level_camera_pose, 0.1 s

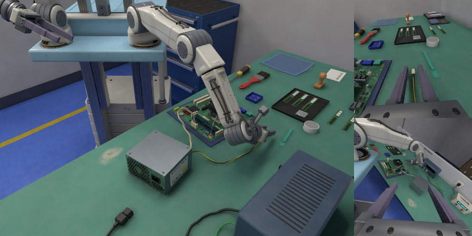R -350 276 773, 88 44 -19, -6 -30 -95, 80. L 332 608 726, 64 47 61, 69 0 -72, 25. Camera 1491, 0 60 80, 100 1 0
R413569443588544481494470405080 L583652431564547561569500428025

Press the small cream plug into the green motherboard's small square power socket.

R412569443 L583656432564547561569500427025
